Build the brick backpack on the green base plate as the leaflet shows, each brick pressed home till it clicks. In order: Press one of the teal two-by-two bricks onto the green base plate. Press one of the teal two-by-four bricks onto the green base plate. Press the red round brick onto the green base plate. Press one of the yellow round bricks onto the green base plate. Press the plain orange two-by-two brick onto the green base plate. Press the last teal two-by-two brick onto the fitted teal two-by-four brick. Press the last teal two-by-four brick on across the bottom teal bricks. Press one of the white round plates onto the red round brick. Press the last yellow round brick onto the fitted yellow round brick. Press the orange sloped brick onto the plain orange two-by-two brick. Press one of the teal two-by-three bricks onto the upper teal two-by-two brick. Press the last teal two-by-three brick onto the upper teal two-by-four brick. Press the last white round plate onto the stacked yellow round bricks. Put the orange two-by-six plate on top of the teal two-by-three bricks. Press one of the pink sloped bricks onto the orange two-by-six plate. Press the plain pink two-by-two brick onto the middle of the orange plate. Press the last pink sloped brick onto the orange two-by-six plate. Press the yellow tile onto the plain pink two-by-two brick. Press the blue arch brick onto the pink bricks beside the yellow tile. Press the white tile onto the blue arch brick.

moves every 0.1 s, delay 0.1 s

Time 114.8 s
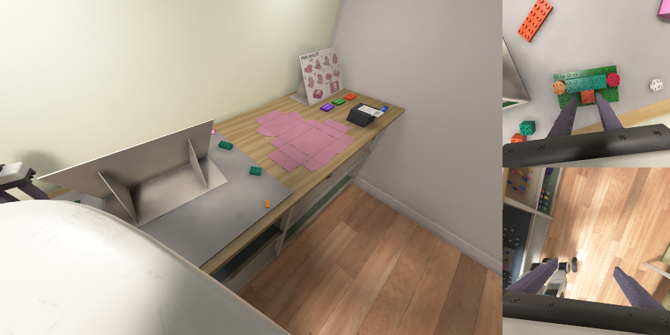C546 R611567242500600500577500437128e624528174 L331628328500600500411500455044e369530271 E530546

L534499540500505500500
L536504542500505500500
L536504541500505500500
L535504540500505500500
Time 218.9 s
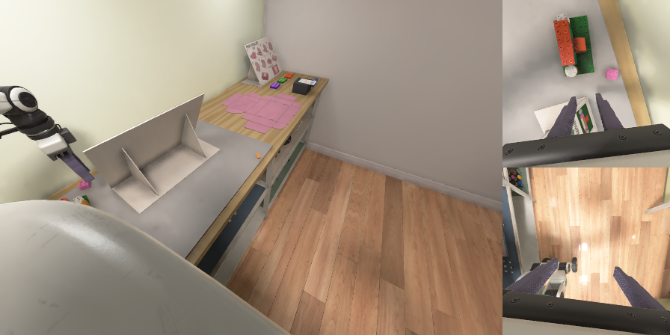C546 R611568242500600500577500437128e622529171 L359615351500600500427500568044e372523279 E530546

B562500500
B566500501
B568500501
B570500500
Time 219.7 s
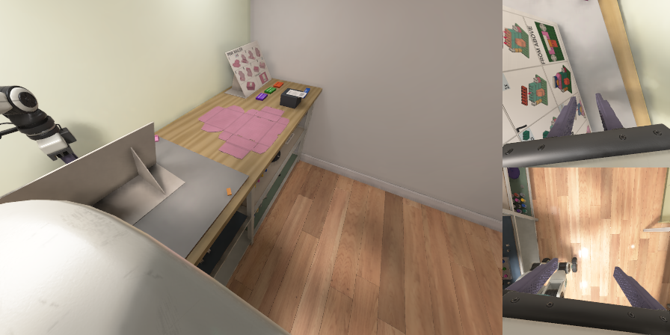C546 R611568242500600500577500437128e622529171 L359616351500600500427500568044e371523278 E530546

B571500500
B570500500
B568500500
B566500500
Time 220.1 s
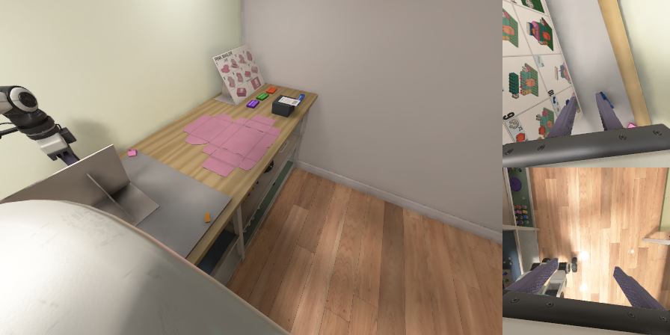C546 R611568242500600500577500437128e622529171 L359616351500600500427500568044e371523278 E530546

B563500500
B560500500
B557500500
B553500500
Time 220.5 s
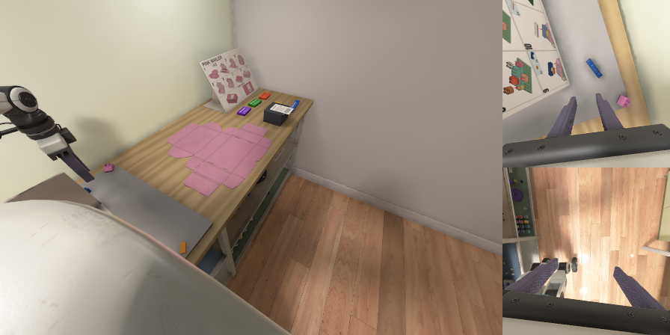C546 R611568242500600500577500437128e622529171 L359616351500600500427500568044e372523279 E530546

B548500501
B543500501
B538500500
B533500500
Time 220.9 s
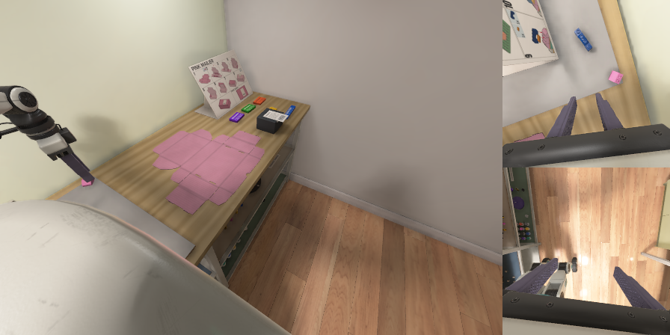C546 R611568242500600500577500437128e623529172 L359616351500600500427500568044e372523280 E530546

B528500500
B522500500
B516500500
B510500500
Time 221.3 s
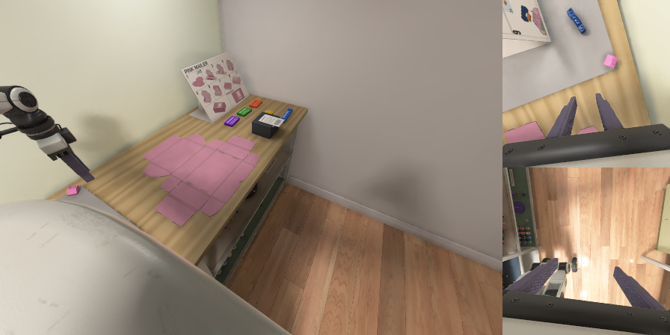C546 R611568242500600500577500437128e623529173 L359616351500600500427500568044e373523280 E530546

B505500500
hold
hold
L494502500502494501500
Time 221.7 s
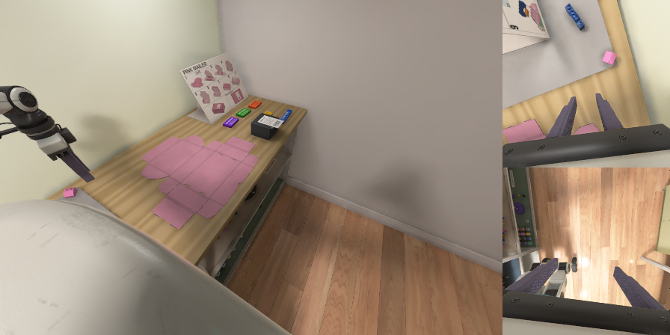C546 R611568242500600500577500437128e624529174 L359616351500600500427500568044e373523282 E530546

L487505500504488502500
L480507499506481502500
L475508499508476502500
L472509499509473502500
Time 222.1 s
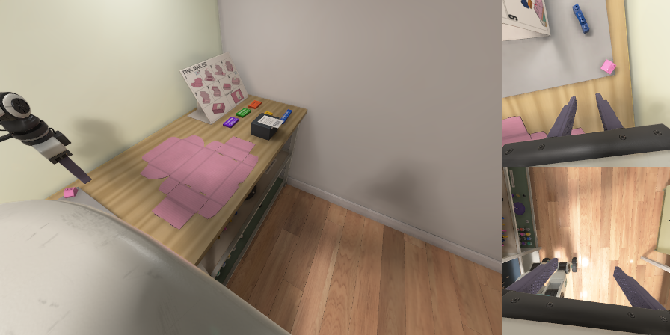C546 R611568242500600500577500437128e624529174 L353618351497600506414494550044e373522280 E530546

L471510499510472501500
L471510499510472501500
L471510499511473500500
L472511499511474499500
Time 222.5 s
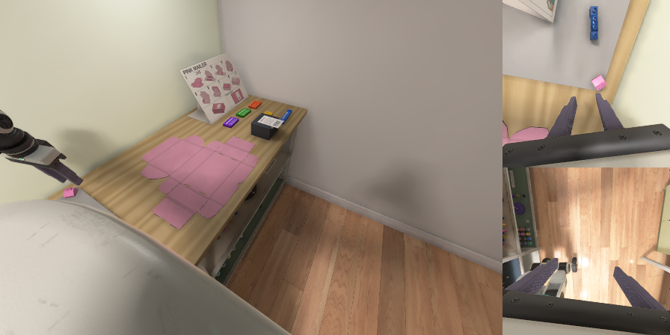C546 R611568242500600500577500437128e624529174 L340623350490598518401488508044e372521277 E530546

L474511499511476498500
L481512500508482499500
L487512500505489499500
L494508500503494500500
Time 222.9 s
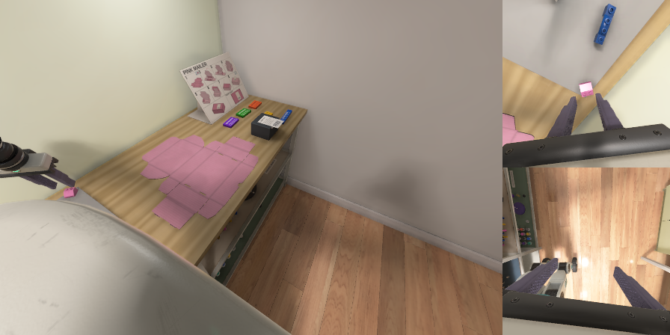C546 R611568242500600500577500437128e624529174 L330628350485595528403492475044e372522276 E530546

L498503500
L499500499500500500500
hold
hold
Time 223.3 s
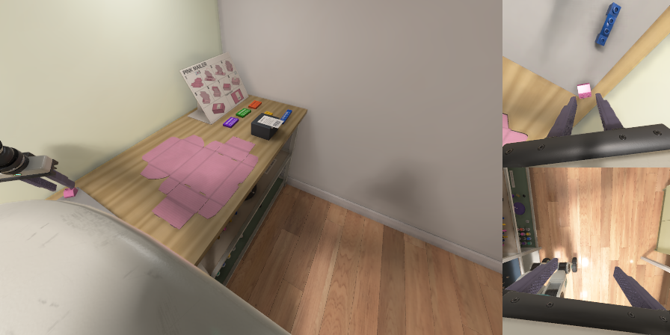C546 R611568242500600500577500437128e624529174 L329629350484594529404492472044e371523277 E530546

hold
L501509499
L502517497
L501517498
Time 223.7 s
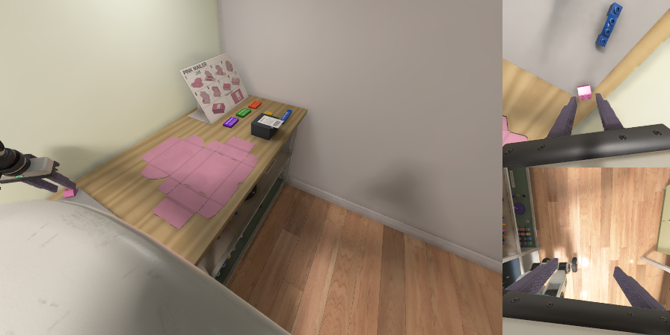C546 R611568242500600500577500437128e624529174 L329632350484594529404492472044e371524277 E530546

L500513499
L500507500
hold
hold
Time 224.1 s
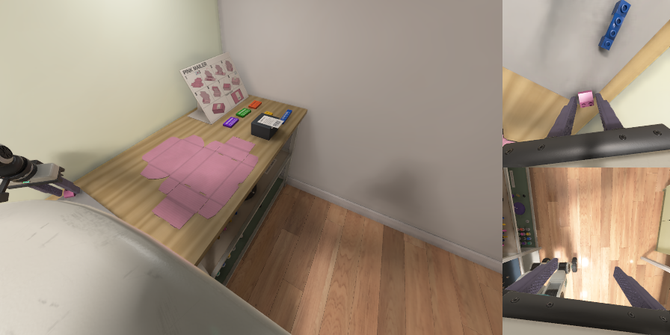C546 R611568242500600500577500437128e624529174 L329636349484594529404492472044e372527279 E530546

L500500499500500500460
L500500500500500500460
L500500500500500500460
L500500500500500500460
hold
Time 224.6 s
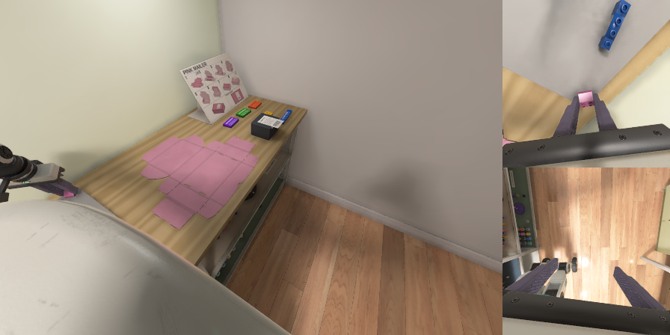C546 R611568242500600500577500437128e624529174 L329636349484594529404492472031e372527279 E530546

hold
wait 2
L500490500
L501478499499502500500
L502470493496510502500
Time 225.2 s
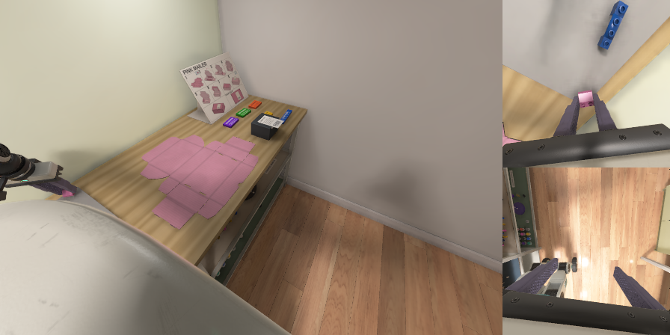C546 R611568242500600500577500437128e624529174 L329633349484594529404492472031e372526278 E530546

L503468488493519503500
L504474484491524503500
L505483483490527503500
L504489483490528502500
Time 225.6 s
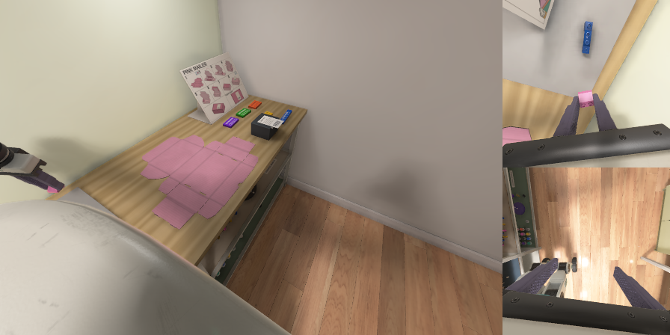C546 R611568242500600500577500437128e624529174 L331621343487597523401486503031e371520271 E530546

L504491483491528502500
L504491483491529501500
L504491482491529501500
L504491482492528500500
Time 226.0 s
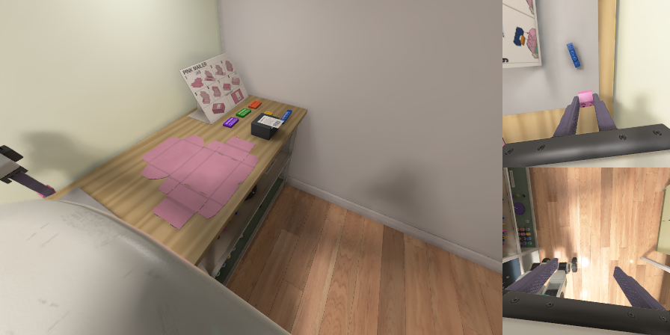C546 R611568242500600500577500437128e624529174 L333617336493599513412487546031e371519267 E530546

L505491483492528499500
L504491483493528499500
L504492484494527498500
L503494487495521498500
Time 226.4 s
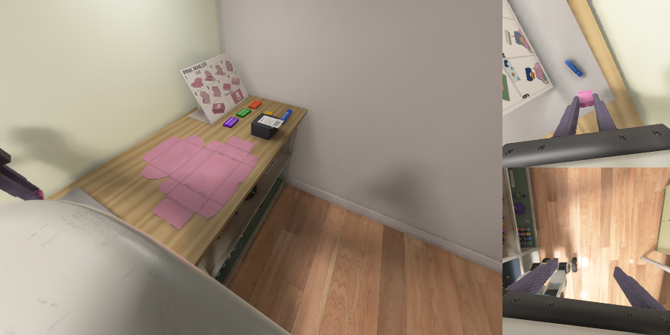C546 R611568242500600500577500437128e624529174 L334613328498600504440495580031e370518264 E530546

L502496491496514499500
L501498496498507500500
hold
hold
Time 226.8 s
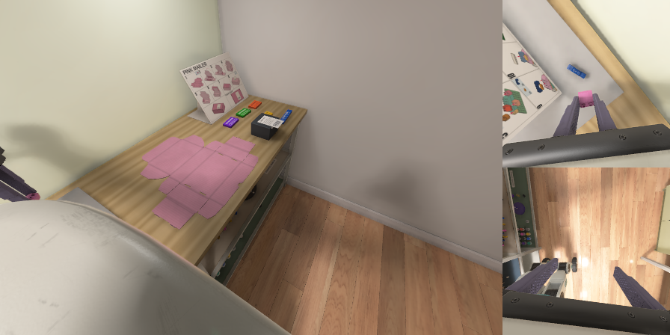C546 R611568242500600500577500437128e624529174 L335611325500600500455500589031e370518263 E530546

B498500500
B491500500
B481500500
B471500500
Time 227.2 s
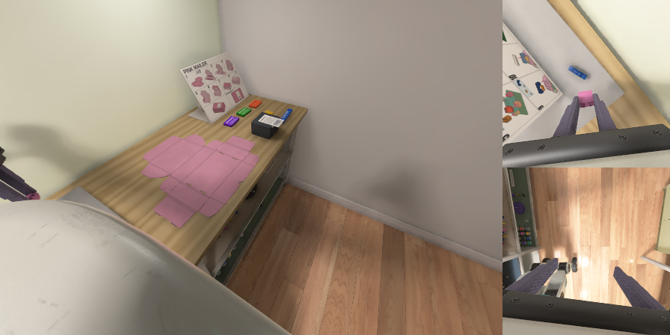C546 R611568242500600500577500437128e624528174 L335611325499600500455500589031e370518263 E530546

B462500500
B454500500
B448500500
B442500500
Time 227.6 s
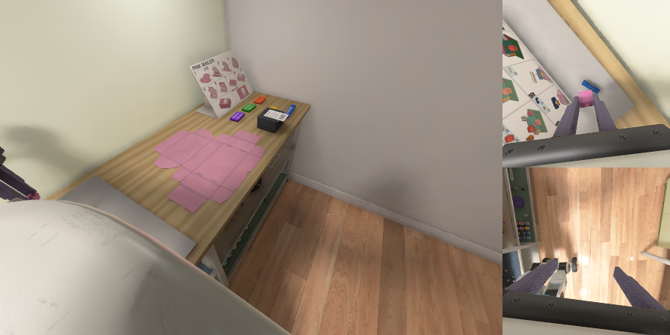C546 R611568242500600500577500437128e625529176 L335611325499600500455500589031e371518265 E530546

B437500500
B434500500
B433500500
B433500500
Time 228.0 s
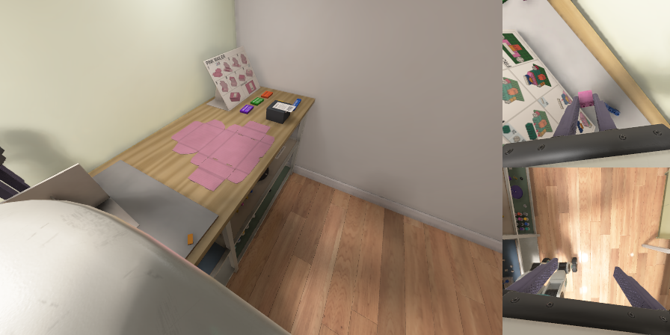C546 R611568242500600500577500437128e626529177 L335611325499600500455500589031e372518266 E530546

B435500500
B438500500
B442500500
B448500500
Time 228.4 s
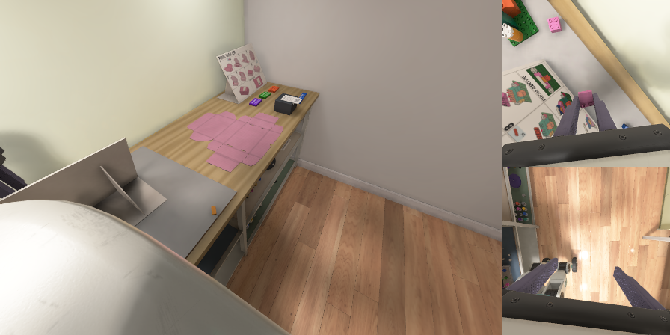C546 R611568242500600500577500437128e626529177 L335611325500600500455500589031e372518266 E530546

B455500500
B462500500
B471500500
B481500500
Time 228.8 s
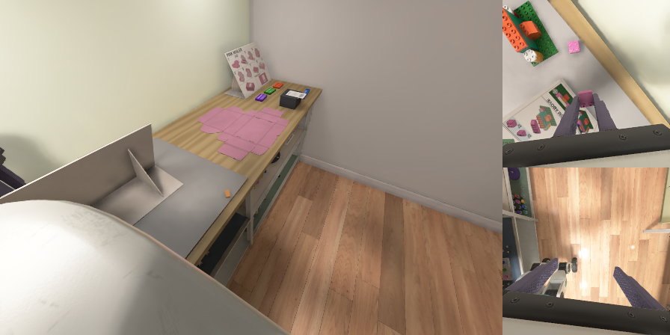C546 R611568242500600500577500437128e625529176 L335611325500600500455500589031e371518265 E530546

B491500500
B498500505
B500500518
B500500534
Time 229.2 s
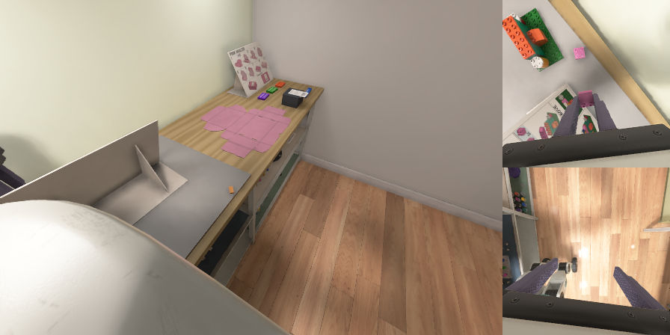C546 R611568242500600500577500437128e623529173 L335611325499600500455500589031e370518264 E530546

R499499500 L498500498 B500500549
R499500501 L498500498 B500500560
B499500565
B499500565
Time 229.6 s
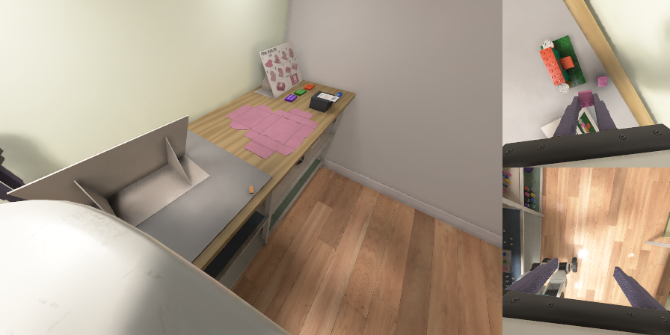C546 R611568243500600500577500437128e623528171 L335611324499600500455500589031e371518266 E530546

B500500559
B500500548
B500500533
B500500516
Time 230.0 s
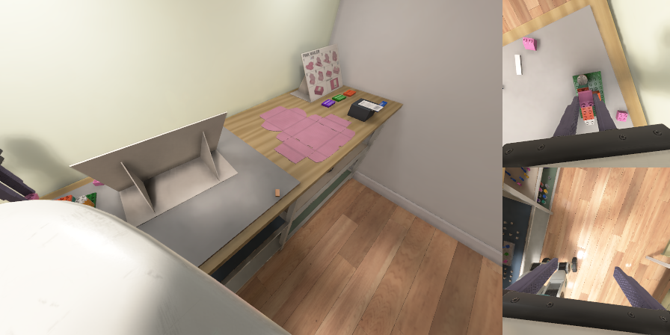C546 R611568243500600500577500437128e623528173 L335611324500600500455500589031e371518264 E530546

R501500498 L501500501
R501500499
hold
L500500500
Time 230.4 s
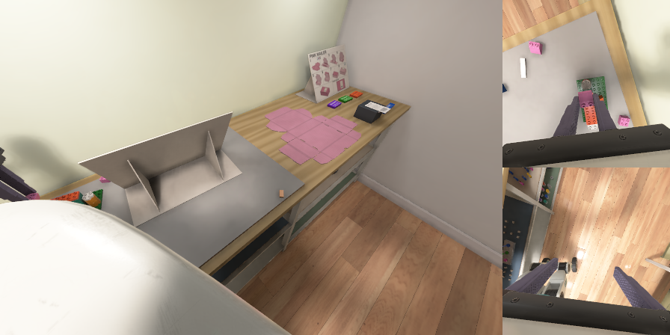C546 R611568242500600500577500437128e624529174 L335611325499600500455500589031e370518263 E530546

hold
hold
L501497501501500497500
L502495501503500494500
L503498502505500491500
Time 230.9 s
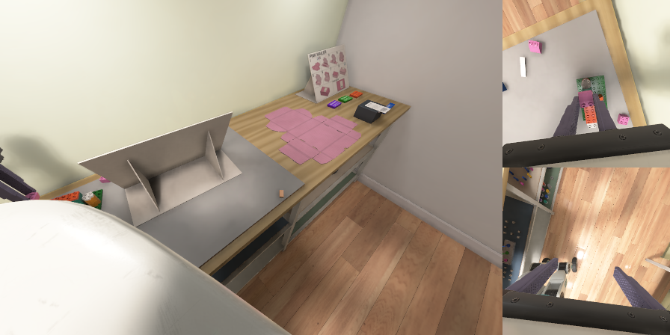C546 R611568242500600500577500437128e624529174 L335610325502600501455500589031e370519263 E530546

L504503503506500488500
L505507503506501486500
L505509504506501487500
L504511503505500491500
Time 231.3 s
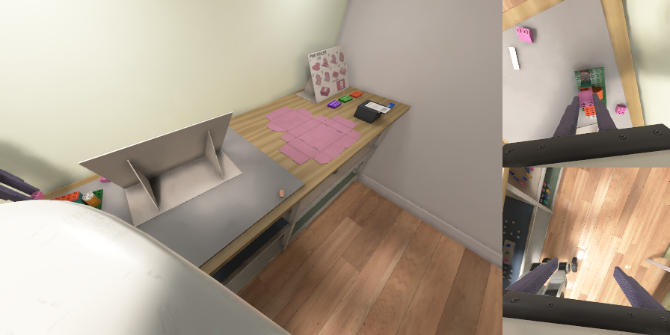C546 R611568242500600500577500437128e624529174 L337612326521597510456500590031e369525263 E530546

L502511502503500494500
L501507501
L500503500
L500501500500500500500
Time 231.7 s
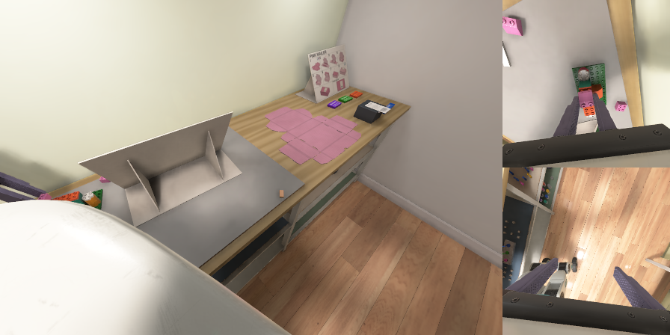C546 R611568242500600500577500437128e624529174 L338616327529595514456500590031e368531265 E530546

hold
hold
L501502501501502501500
L501504501502504501500
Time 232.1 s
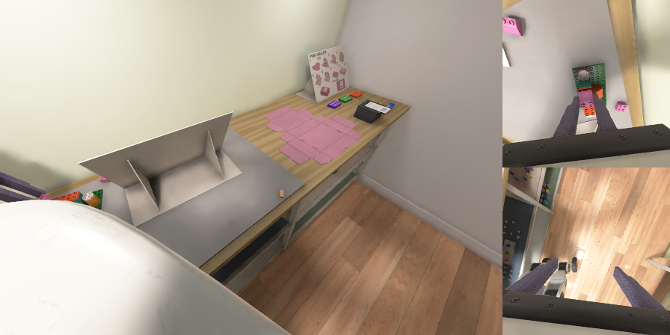C546 R611568242500600500577500437128e624529174 L338616327529595514456500590031e368531265 E530546

L501504501
L500504501500501500500
L500504500
L500505500
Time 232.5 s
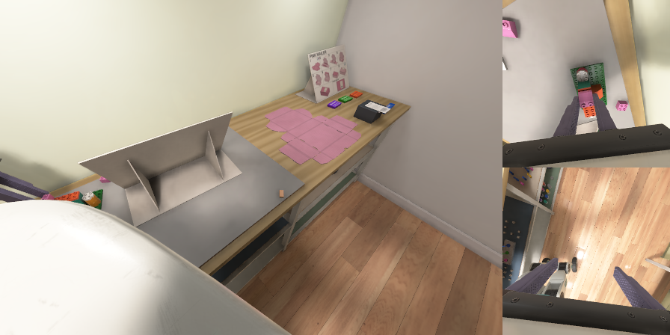C546 R611568242500600500577500437128e624529174 L338617328529595514459498591031e368532265 E530546

L500508500
L500512500
L500515500
L500518500
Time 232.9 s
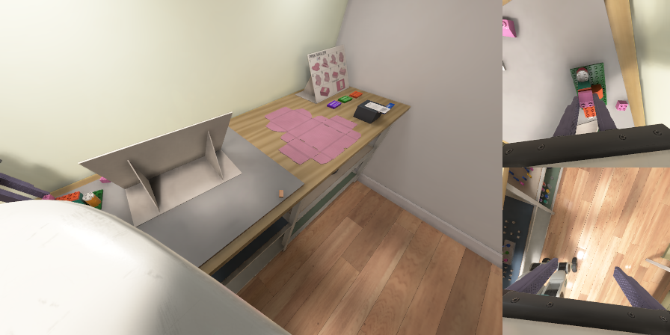C546 R611568243500600500577500437128e623529175 L338618328529594516459497591031e368533266 E530546

L500519500
L499517500
L499510501
L499505501
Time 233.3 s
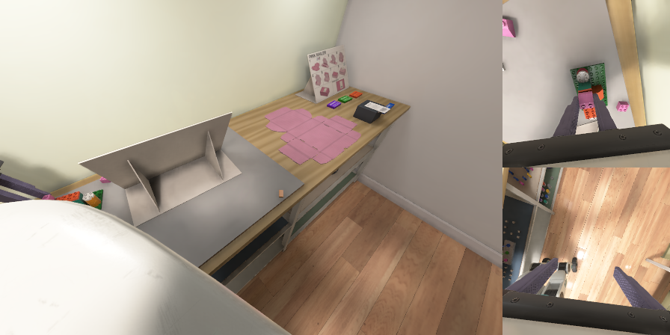C546 R611568242500600500577500437128e623529175 L338619328529594515459498591031e368533266 E530546

L499503501
L499501501
hold
hold
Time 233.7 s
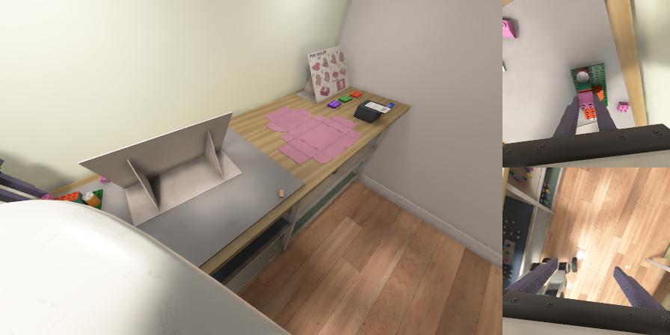C546 R611568242500600500577500437128e624529174 L339619328529595514459499591031e368533266 E530546

L500501500
hold
hold
L500504500
L500506500
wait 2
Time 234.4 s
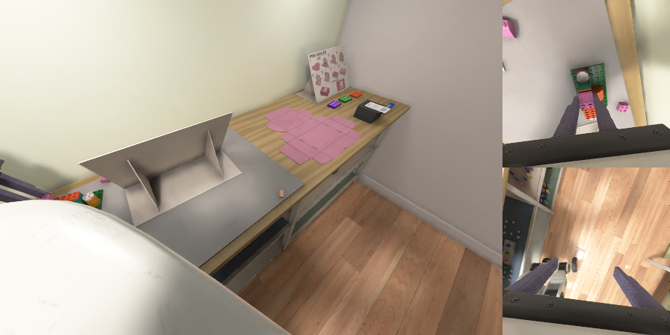C546 R611568242500600500577500437128e623529174 L338619328528595515459498591031e368533266 E530546

hold
L500504500
L500501500
L500498500
L500496500
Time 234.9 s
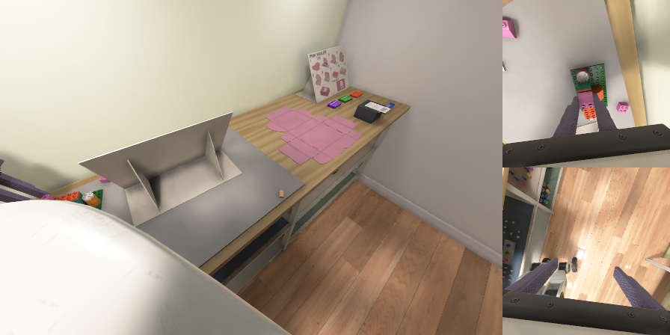C546 R611568242500600500577500437128e624529174 L339619327528595514459499591031e368532265 E530546

hold
L500498500
hold
L500500500
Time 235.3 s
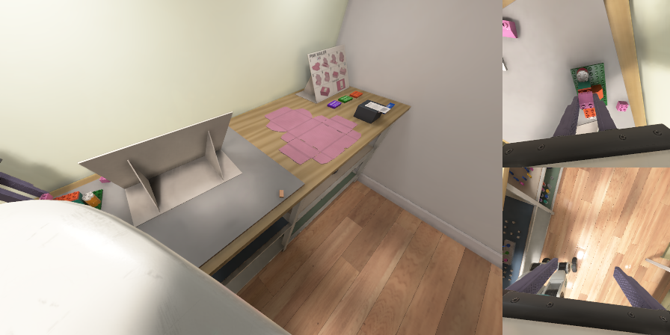C546 R611567242500600500577500437128e624529174 L339618328528595514459499591031e368532265 E530546

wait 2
L500501500499499500500
L500501500498498500500
L500501500497498500500
L500502500497498501500
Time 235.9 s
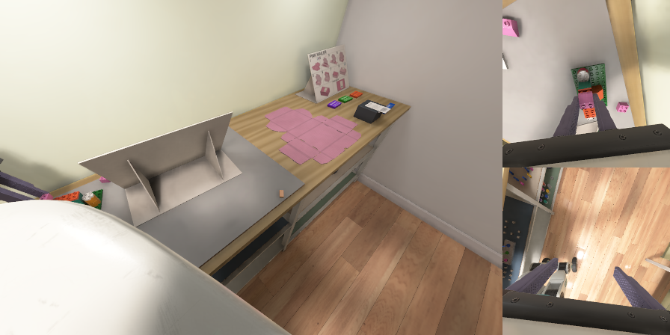C546 R611568242500600500577500437128e624529174 L339618328528595513458501591031e368532266 E530546

L500503500
L500503501
hold
L501501500
